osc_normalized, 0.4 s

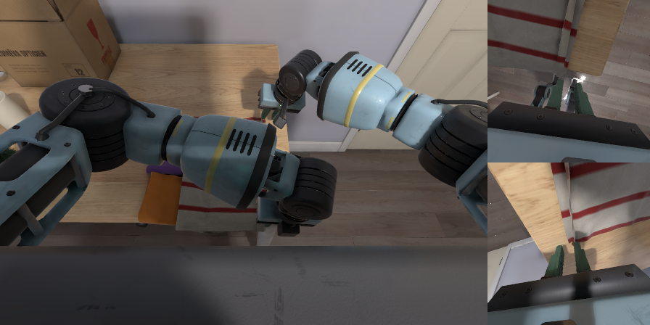R 650 -76 813, 29 22 -93, -4 98 22, 20. L 330 -70 815, 8 13 -99, -2 -99 -13, 22. Base. Head 0 58. Camera 165 -1 1335, 53 0 -85, 0 -100 0

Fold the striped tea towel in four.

[-0.051, 0.258, 0.052, -0.321, 0.011, -0.047, 0.63, 0.243, 0.239, 0.032, -0.191, 0.010, 0.039, 0.61, 0.000, 0.000, 0.000, 0.000, 0.000]
